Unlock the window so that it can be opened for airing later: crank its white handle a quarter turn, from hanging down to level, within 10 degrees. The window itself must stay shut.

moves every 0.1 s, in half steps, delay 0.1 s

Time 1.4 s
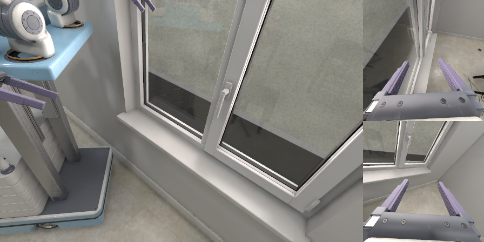C540 R428569342591540510525466409080e374472352 L470537464569564466463491408080e363459489

hold
R509502503502498500500
R521506504504494499500
R542514509508488499500
R563522513512480500500
R585528520514476500500
R604534526516472499500
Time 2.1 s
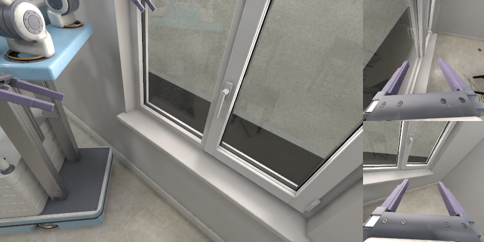C540 R434572344590539518531470410080e380476347 L470537464569564466463491408080e363459489

R618538536518470499500
R628540545518470499500
R633542552518470501500
R636542557518472501500
R637540561518474501500
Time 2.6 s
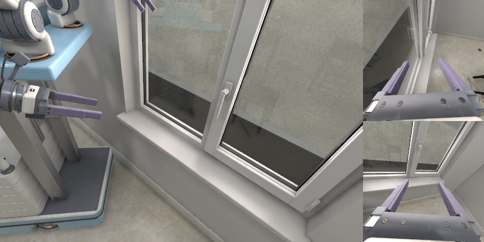C540 R457579351585536540548480415080e403485338 L470537464569564466463491408080e363459489

R635540565516478499500
R634538568514480500500
R632538570514480500500
R632538570514480500500
R630538570514482500500
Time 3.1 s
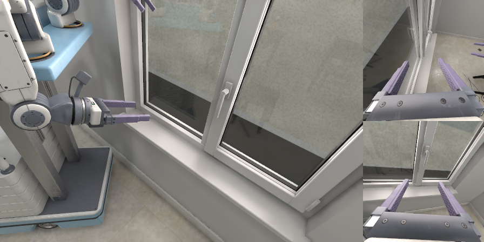C540 R483587363577531556561489422080e427497341 L470537464569564466463491408080e363459489

R630538570512482500500
R629538573512484498500
R629536575512484498500
R629536577512486498500
R627536577512486498500
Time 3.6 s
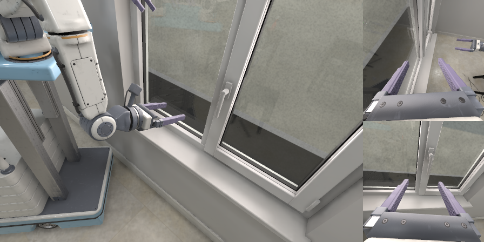C540 R508594377570525567570495429080e446510350 L470537464569564466463491408080e363459489

R628536579512488498500
R623534576510488498500
R617532575510490496500
R603528567508492497500
R590524559508494497500
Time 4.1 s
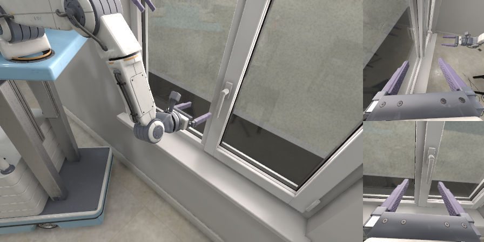C540 R531601392563519575576499436080e459527362 L470537464569564466463491408080e363459489

R571518546
R555514535504498497500
R534508522
R518506511502500500500
hold
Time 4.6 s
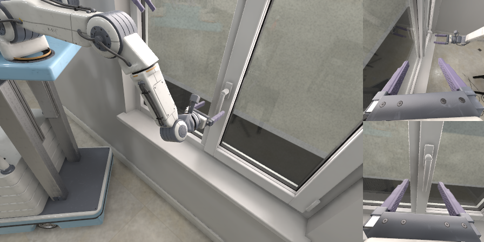C540 R543604400562516577578500438080e462535367 L470537464569564466463491408080e363459489

R502500502
hold
hold
R502502500
R507512505498500500500
R516524511494500503500
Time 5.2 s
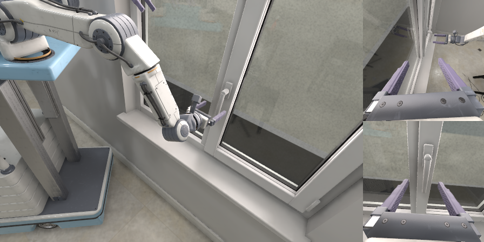C540 R544604401562516577578500438080e462536367 L470537464569564466463491408080e363459489

R528540523491500506500
R538550534489500508488
R539550540490500510500
R537540538489500508484
R528526530
